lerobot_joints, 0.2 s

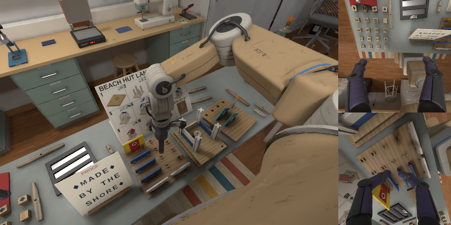R joints 89 30 -117 100 -61 -4 15, 359 -231 110, -2 5 -100, -81 59 4, 15, tips 0 -16 146, 0 16 147. L joints 121 31 -102 116 -83 25 -97, 346 222 347, 0 0 -100, 0 -100 0, 126, tips 0 75 146, 0 -74 147. Torso joints 611. Base. Head -38 48. Camera 78 -49 683, 52 -41 -75, -62 -79 0
{"right_j1.pos": 88.6, "right_j2.pos": 30.2, "right_j3.pos": -116.7, "right_j4.pos": 100.0, "right_j5.pos": -61.0, "right_j6.pos": -4.1, "right_j7.pos": 14.5, "right_grip.pos": 12, "right_thumb_x.pos": 0.0, "right_thumb_y.pos": -16.3, "right_thumb_z.pos": 145.9, "right_index_x.pos": 0.0, "right_index_y.pos": 15.7, "right_index_z.pos": 146.6, "left_j1.pos": 120.7, "left_j2.pos": 31.5, "left_j3.pos": -101.7, "left_j4.pos": 115.6, "left_j5.pos": -83.1, "left_j6.pos": 24.7, "left_j7.pos": -97.0, "left_grip.pos": 100, "left_thumb_x.pos": 0.0, "left_thumb_y.pos": 74.5, "left_thumb_z.pos": 146.0, "left_index_x.pos": 0.0, "left_index_y.pos": -74.0, "left_index_z.pos": 146.6, "t1.pos": 611.2, "forward.pos": 0.0, "left.pos": 0.0, "turn_left.pos": 0.0, "pan.pos": -38.1, "tilt.pos": 48.1}

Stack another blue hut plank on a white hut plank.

{"right_j1.pos": 88.6, "right_j2.pos": 22.9, "right_j3.pos": -118.7, "right_j4.pos": 97.3, "right_j5.pos": -59.6, "right_j6.pos": -4.1, "right_j7.pos": 5.8, "right_grip.pos": 12, "right_thumb_x.pos": 0.0, "right_thumb_y.pos": -16.7, "right_thumb_z.pos": 145.9, "right_index_x.pos": 0.0, "right_index_y.pos": 16.0, "right_index_z.pos": 146.6, "left_j1.pos": 120.7, "left_j2.pos": 31.5, "left_j3.pos": -101.6, "left_j4.pos": 115.6, "left_j5.pos": -83.1, "left_j6.pos": 24.8, "left_j7.pos": -97.0, "left_grip.pos": 100, "left_thumb_x.pos": 0.0, "left_thumb_y.pos": 74.5, "left_thumb_z.pos": 146.0, "left_index_x.pos": 0.0, "left_index_y.pos": -74.0, "left_index_z.pos": 146.6, "t1.pos": 609.0, "forward.pos": -0.1, "left.pos": 0.2, "turn_left.pos": 0.0, "pan.pos": -38.0, "tilt.pos": 48.1}
